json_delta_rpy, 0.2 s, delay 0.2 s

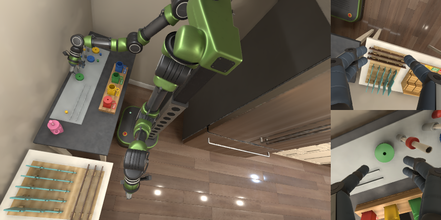R 613 -49 949, -2 -5 -100, -24 -97 5, 64, tips 0 -41 145, 12 40 147, -12 40 146. L 116 632 1191, 0 0 -100, -22 97 0, 70, tips 0 44 146, 12 -43 147, -12 -43 147. Base. Camera 213 655 2012, -24 -46 -85, -94 -13 33

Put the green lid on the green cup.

{"right": {"position": {"x": 0.2, "y": 0.0, "z": -9.5}}, "left": {"position": {"x": 0.3, "y": 0.1, "z": -9.5}, "grip": 0.56}}
